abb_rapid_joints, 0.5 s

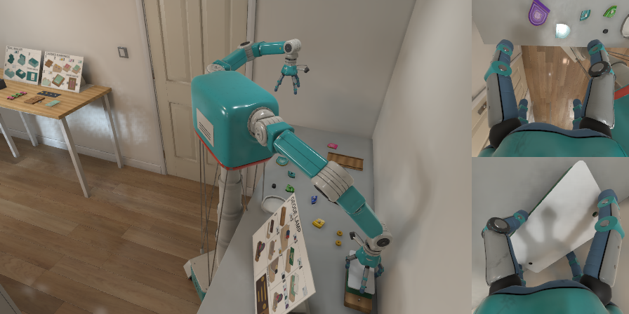R joints 0 92 -52 77 -68 40 -159, 213 -688 66, 2 3 -100, 69 -72 -1, 86, tips 0 -51 123, 84 0 117, 0 49 123, -89 0 114. L joints 88 53 -58 104 -78 104 -18, 423 175 438, 0 0 -100, 0 -100 0, 126, tips 0 73 123, 73 0 123, 0 -73 123, -73 0 123. Torso joints 646. Base. Camera -540 -1082 1058, 38 73 -57, 89 -45 2
T_ROB_R: MoveAbsJ [0.0,92.0,-51.7,77.2,-67.9,40.2,-158.8], vmax, fine, tool0;
T_ROB_R: g_MoveTo 86.3;
T_ROB_R: Set_thumb [0.0,-50.5,123.3];
T_ROB_R: Set_index [83.9,0.0,117.3];
T_ROB_R: Set_middle [0.0,49.2,123.5];
T_ROB_R: Set_ring [-88.8,0.0,114.3];
T_ROB_L: MoveAbsJ [87.6,52.9,-57.5,104.0,-77.6,104.3,-18.4], vmax, fine, tool0;
T_ROB_L: g_MoveTo 126.1;
T_ROB_L: Set_thumb [0.0,72.7,123.1];
T_ROB_L: Set_index [72.8,0.0,123.1];
T_ROB_L: Set_middle [0.0,-72.8,123.1];
T_ROB_L: Set_ring [-72.8,0.0,123.1];
Set_torso [646.2];
Set_base [0.0,0.0,0.0];

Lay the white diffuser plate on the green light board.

T_ROB_R: MoveAbsJ [0.3,91.0,-51.9,76.5,-68.6,40.1,-158.6], vmax, fine, tool0;
T_ROB_R: g_MoveTo 71.8;
T_ROB_R: Set_thumb [0.0,-46.1,123.3];
T_ROB_R: Set_index [82.7,0.0,117.9];
T_ROB_R: Set_middle [0.0,42.7,123.3];
T_ROB_R: Set_ring [-84.7,0.0,116.9];
